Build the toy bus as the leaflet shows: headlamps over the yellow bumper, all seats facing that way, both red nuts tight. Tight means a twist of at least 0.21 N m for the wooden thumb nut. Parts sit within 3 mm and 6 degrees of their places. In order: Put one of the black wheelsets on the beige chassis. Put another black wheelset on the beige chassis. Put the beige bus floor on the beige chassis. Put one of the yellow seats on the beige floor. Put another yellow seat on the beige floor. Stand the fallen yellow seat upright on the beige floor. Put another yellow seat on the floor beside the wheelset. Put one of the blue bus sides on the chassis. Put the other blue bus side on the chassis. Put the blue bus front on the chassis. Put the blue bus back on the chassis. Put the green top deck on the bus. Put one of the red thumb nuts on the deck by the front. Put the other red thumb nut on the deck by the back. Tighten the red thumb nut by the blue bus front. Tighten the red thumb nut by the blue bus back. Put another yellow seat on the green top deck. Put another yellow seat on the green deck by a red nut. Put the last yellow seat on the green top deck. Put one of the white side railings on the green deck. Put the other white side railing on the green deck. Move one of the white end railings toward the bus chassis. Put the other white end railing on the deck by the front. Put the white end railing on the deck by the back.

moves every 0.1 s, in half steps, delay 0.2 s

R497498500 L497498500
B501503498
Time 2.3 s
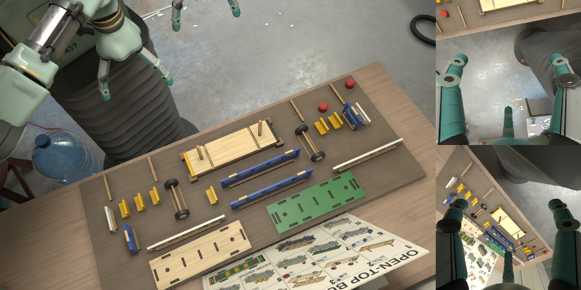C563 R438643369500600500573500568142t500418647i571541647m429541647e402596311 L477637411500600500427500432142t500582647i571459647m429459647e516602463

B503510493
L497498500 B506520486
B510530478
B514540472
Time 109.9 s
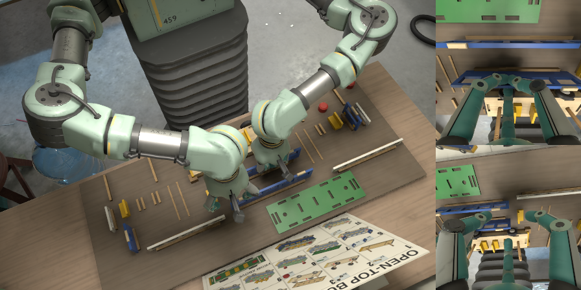C563 R488688312499600501402499521065t500459647i536521646m465520647e421609325 L514709339500600500439500421001t500506646i507497646m489493647e565635385

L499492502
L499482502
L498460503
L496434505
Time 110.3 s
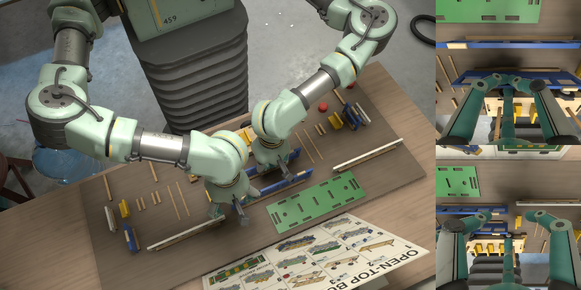C563 R488690310500600500401500513065t500459647i536521646m465520647e422610324 L514709339500600500439500421001t500506646i507497646m489493647e565635385

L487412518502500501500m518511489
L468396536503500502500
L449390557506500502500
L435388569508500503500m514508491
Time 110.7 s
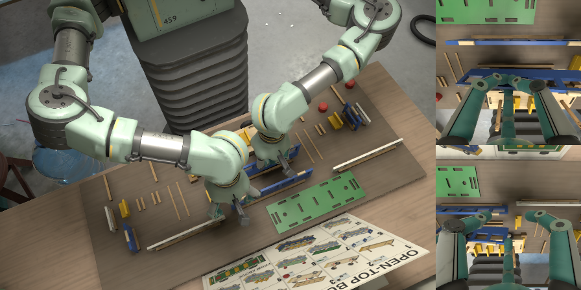C563 R488690310500600500401500513065t500459647i536521646m465520647e422610324 L513701339500600500439500421001t500506646i507498646m490494647e566630385

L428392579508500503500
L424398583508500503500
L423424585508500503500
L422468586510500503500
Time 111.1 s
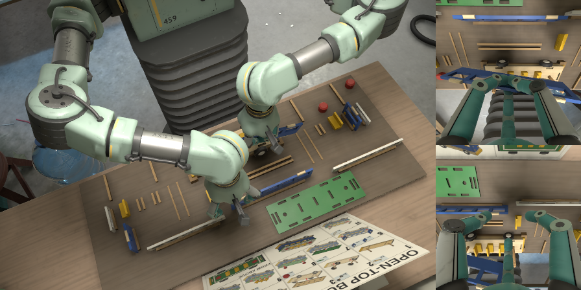C563 R488690310500600500401500513065t500459647i536521646m465520647e422610324 L505684349498600503439501420000t500506646i506496645m494496645e565620384

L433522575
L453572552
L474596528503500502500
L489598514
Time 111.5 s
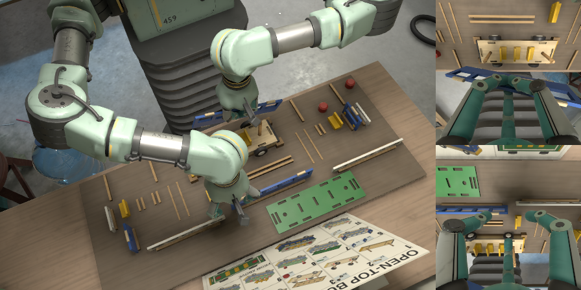C563 R488690310500600500401500513065t500459647i536521646m465520647e422610324 L493677362497600507439504421000t500506646i506496645m494496645e561617381

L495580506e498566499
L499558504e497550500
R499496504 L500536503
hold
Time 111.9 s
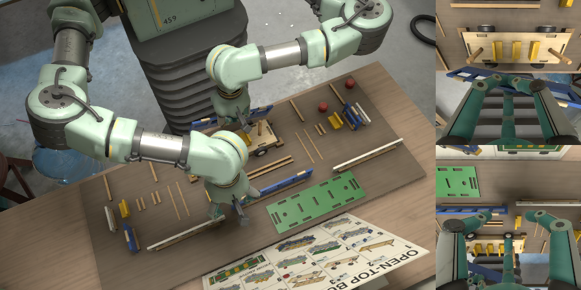C563 R488690310500600500401500513065t500459647i536521646m465520647e422610324 L490691365496600509439505421000t500506646i506496645m494496645e559628379

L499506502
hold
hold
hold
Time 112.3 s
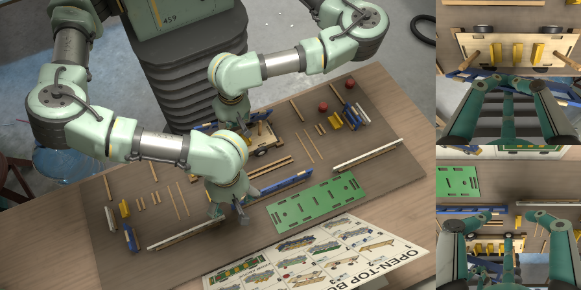C563 R488690310500600500401500513065t500459647i536521646m465520647e422610324 L490696365496600508439504421000t500506646i506496645m494496645e559632380

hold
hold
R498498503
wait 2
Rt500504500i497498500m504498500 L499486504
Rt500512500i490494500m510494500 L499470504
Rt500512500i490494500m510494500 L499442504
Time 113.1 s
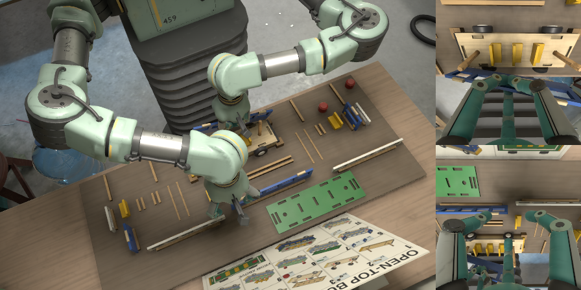C563 R488690310500600500401500513065t500459647i536521646m465520647e422610324 L490696365496600508439504421000t500506646i506496645m494496645e559632380

Rt500512500i490494500m510494500 L500418503
Rt500510500i490494500m509495500 L500400503
Rt500505500i496498500m504498500 L503394500
Rt500504500i496498500m504498500 L509400492
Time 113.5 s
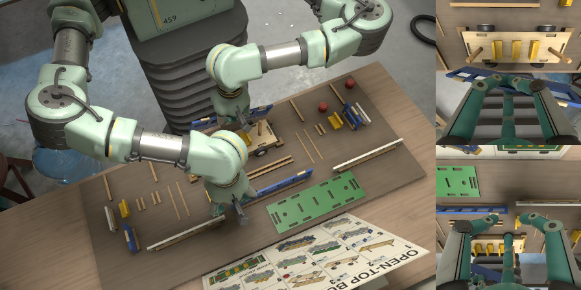C563 R488690310500600500401500513039t500473647i525514646m476514647e422610324 L490688365496600508439504421000t500506646i506496645m494496645e559627380

Rt500502499i498499499m503498499 L520414477
Rt500506498i492495497m508495497 L538436456
Rt500501500i499499500m502499500 L555460437
Rt500505499i494497498m506497498 L571482423
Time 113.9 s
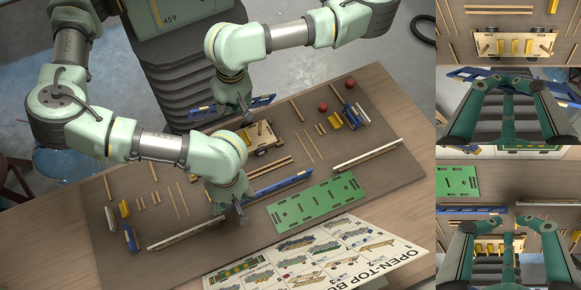C563 R488690310500600500401500513025t500480646i519511646m483510646e422610324 L492672362496600508439504421000t500506646i506496645m494496645e560614381

Rt500498501i502501501m497502501 L576500420
Ri501501501 L569522429
L556542442
Rm498501501 L539566462
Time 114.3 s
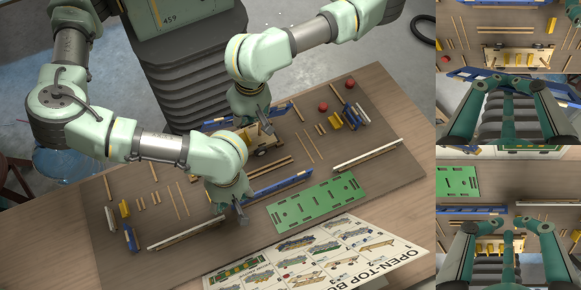C563 R488690310500600500401500513021t500481646i516509645m485509645e422610324 L502670351496600509439504421000t500506646i506496645m494496645e563612384

R498496503 L524584478
L512594491
L504596498e498572493
L500588500
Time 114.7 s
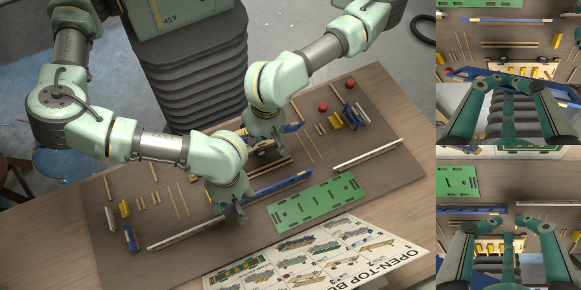C563 R488690310500600500401500513026t500479646i518510646m482511646e422610324 L508681345496600509439504421000t500506646i506496645m494496645e565616384

L499576502
L499550502
L498528503
L498514503
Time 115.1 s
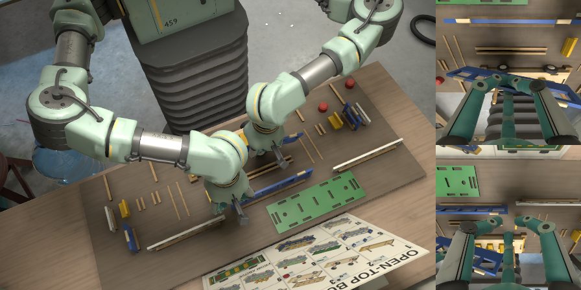C563 R488690310500600500401500513026t500479646i518511646m482511647e421611325 L509695344496600509439504421000t500506646i506496645m494496645e565627384

hold
hold
hold
hold
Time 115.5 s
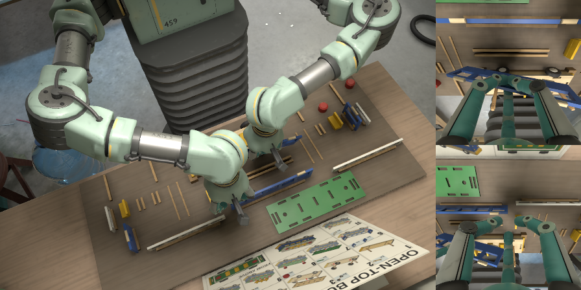C563 R488690310500600500401500513026t500479646i518511646m482511647e421611325 L508697344496600508439504421000t500506646i506496645m494496645e565629384

L504512495
L506524489
L506534485
L505534486
L497530490
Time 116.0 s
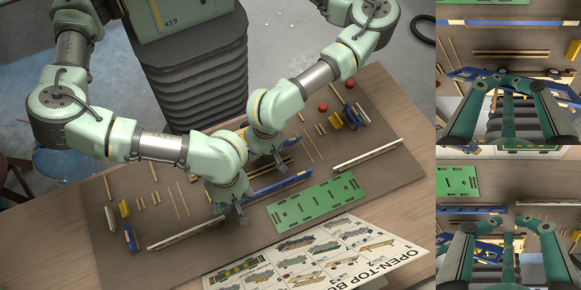C563 R488690310500600500401500513026t500479646i518511646m482511647e421611325 L509700343496600508439504421000t500506646i506496645m494496645e564631383

L488526493
L481524496
L478524499
L479524502
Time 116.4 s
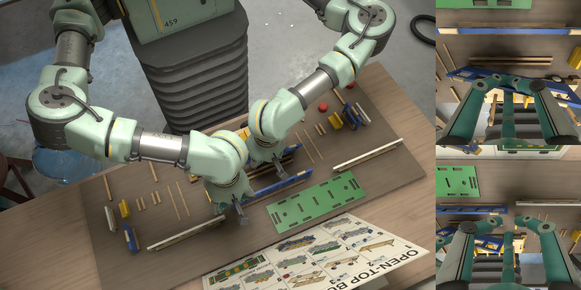C563 R488690310500600500401500513026t500479646i518511646m482511647e421611325 L509704341496600509439504421000t500506646i506496645m494496645e563633383

L481524506
L483520510
L487516510
L491510508t500491495i488507492m511506493
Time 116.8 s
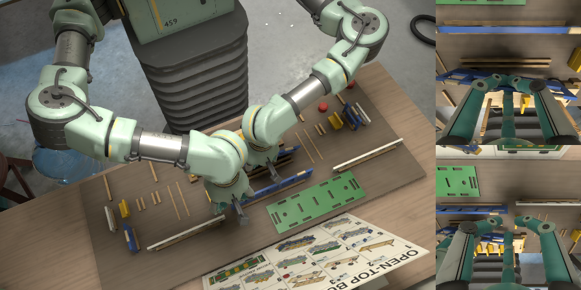C563 R488690310500600500401500513026t500479646i518511646m482511647e421611325 L505709341496600509439504421000t500506646i506496645m494497645e560637381

Lt500495497i493504495m506504496
Lt500496498i494504497m505503497
hold
hold
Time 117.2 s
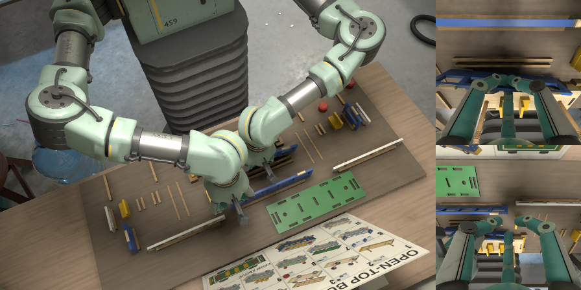C563 R488690310500600500401500513026t500479646i518511646m482511647e421611325 L504711342496600508439504421000t500506646i506496645m494496645e560638381

Lt500497498i495503497m504502498
Lt500504500i501499499m498499500
Lt500511500i509495500m491495501
Lt500513501i511493501m489494501
hold
Li505497501
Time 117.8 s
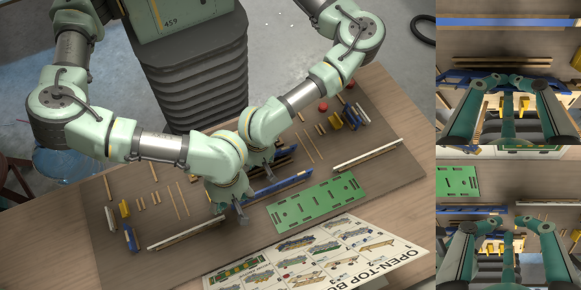C563 R488690310500600500401500513026t500479646i518511646m482511647e421611325 L504711342496600508439504421004t500511646i508495645m491495645e560638381

Lt500501500
hold
hold
L498498503
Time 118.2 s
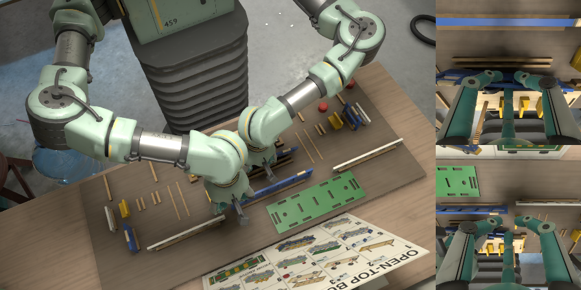C563 R488690310500600500401500513026t500479646i518511646m482511647e421611325 L504711342496600508439504421025t500520647i517490647m482490647e560638381

L498496506
L497496508
L497496508
L497494508
L497492508
L496488505498502499500
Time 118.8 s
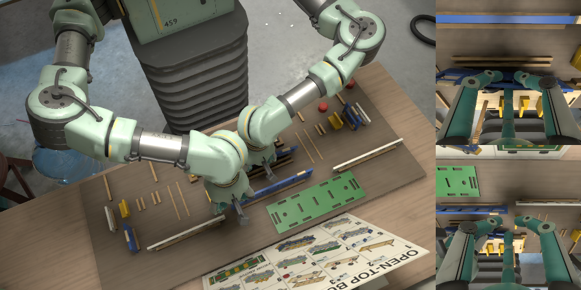C563 R488690310500600500401500513026t500479646i518511646m482511647e421611325 L504711342496600508439504421025t500520647i518490647m482490647e560638381

L493486502495502496500
L488486499491500496500
L486488499489500494500
L484492498486500495500
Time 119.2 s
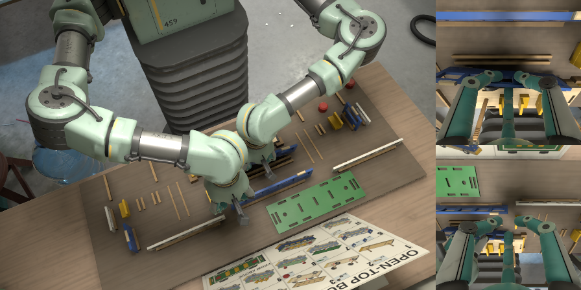C563 R488690310500600500401500513026t500479646i518511646m482511647e421611325 L503710343496600508439504421025t500520647i518490647m482490647e560637381

L486494499
L490496500492500497500
hold
L499498502
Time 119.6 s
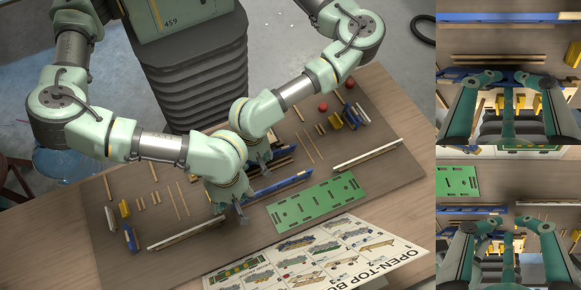C563 R488690310500600500401500513026t500479646i518511646m482511647e421611325 L501709342499600502439501421025t500520647i518490647m482490647e559636380

hold
hold
hold
Lt500495500i496502500m504502500
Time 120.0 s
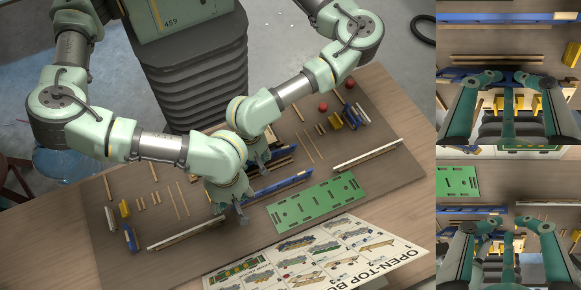C563 R488690310500600500401500513026t500479646i518511646m482511647e421611325 L501709342500600500439500421025t500520647i518490647m482490647e559636380

hold
Lt500494500i495503500m504502500
Lt500494500i495503500m505502500
Lt500495500i495503500m504502500
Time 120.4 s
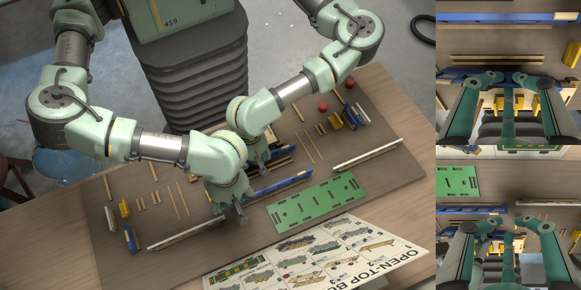C563 R488690310500600500401500513026t500479646i518511646m482511647e421611325 L501709342500600500439500421018t500516647i515492647m485491647e559636380

Lt500494500i495503500m505503500
Lt500494500i495503500m501501500
Lt500498499i494503499
Lt500498499m502502499
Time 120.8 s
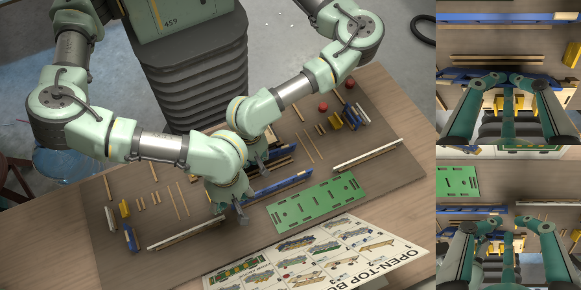C563 R488690310500600500401500513026t500479646i518511646m482511647e421611325 L501709342500600500439500421007t500510647i510495647m488493647e559636380

Lt500494497i493503496m510506495
Lt500489494i489506492m516509490
Lt500486492i484509488m519511488
Lt500487493
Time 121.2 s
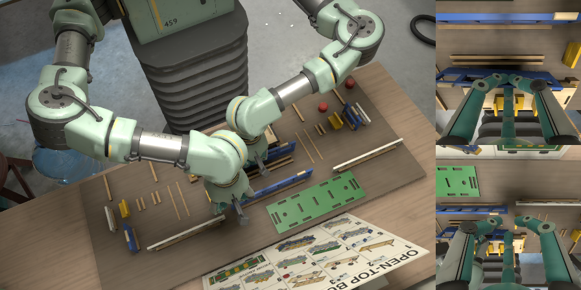C563 R488690310500600500401500513026t500479646i518511646m482511647e421611325 L501709342500600500439500421003t500508647i507497647m488493647e559636380

L499494502t500488494
L500488500
L501482498
L501476498
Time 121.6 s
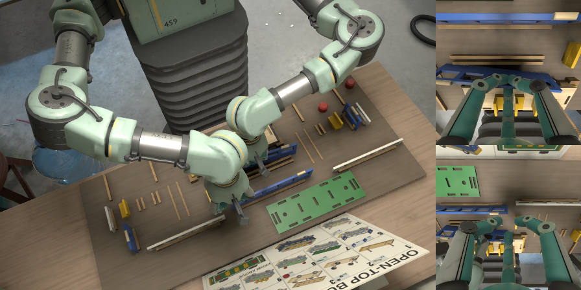C563 R488690310500600500401500513026t500479646i518511646m482511647e421611325 L501709342500600500439500421002t500507646i506497646m489493647e559636380

L501470498
L501466498
L500472500
hold
